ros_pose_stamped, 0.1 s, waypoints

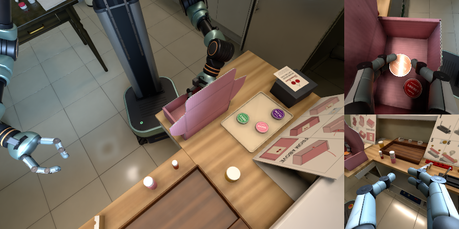R 552 -317 180, 59 69 -42, 76 -65 2, 26, tips 0 -22 145, 12 21 147, -12 21 147. L 450 177 69, 31 -53 -79, -91 -39 -10, 36, tips 0 28 145, 12 -18 144, -12 -32 147. Base. Camera 830 39 731, -49 5 -87, 29 95 -11
right_pose: {position: {x: 0.5518, y: -0.3174, z: 0.1796}, orientation: {x: -0.762, y: -0.358, z: -0.492, w: 0.221}}
right_gripper: {position: 0.0262}
right_thumb: {thumb_x: 0.0000, thumb_y: -0.0224, thumb_z: 0.1454}
right_index: {index_x: 0.0115, index_y: 0.0209, index_z: 0.1466}
right_middle: {middle_x: -0.0115, middle_y: 0.0209, middle_z: 0.1466}
left_pose: {position: {x: 0.4499, y: 0.1774, z: 0.0691}, orientation: {x: 0.781, y: -0.534, z: 0.293, w: 0.136}}
left_gripper: {position: 0.0359}
left_thumb: {thumb_x: 0.0000, thumb_y: 0.0279, thumb_z: 0.1449}
left_index: {index_x: 0.0115, index_y: -0.0180, index_z: 0.1438}
left_middle: {middle_x: -0.0115, middle_y: -0.0322, middle_z: 0.1469}
base: {forward: 0.0000, left: 0.0000, turn_left: 0.000}

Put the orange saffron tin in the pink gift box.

right_pose: {position: {x: 0.5520, y: -0.3168, z: 0.1797}, orientation: {x: -0.762, y: -0.359, z: -0.492, w: 0.221}}
right_gripper: {position: 0.0261}
right_thumb: {thumb_x: 0.0000, thumb_y: -0.0222, thumb_z: 0.1460}
right_index: {index_x: 0.0115, index_y: 0.0213, index_z: 0.1470}
right_middle: {middle_x: -0.0115, middle_y: 0.0213, middle_z: 0.1470}
left_pose: {position: {x: 0.4532, y: 0.1716, z: 0.0311}, orientation: {x: 0.782, y: -0.534, z: 0.293, w: 0.136}}
left_gripper: {position: 0.0213}
left_thumb: {thumb_x: 0.0000, thumb_y: 0.0199, thumb_z: 0.1429}
left_index: {index_x: 0.0115, index_y: -0.0200, index_z: 0.1450}
left_middle: {middle_x: -0.0115, middle_y: -0.0192, middle_z: 0.1439}
base: {forward: -0.0004, left: 0.0002, turn_left: 0.000}
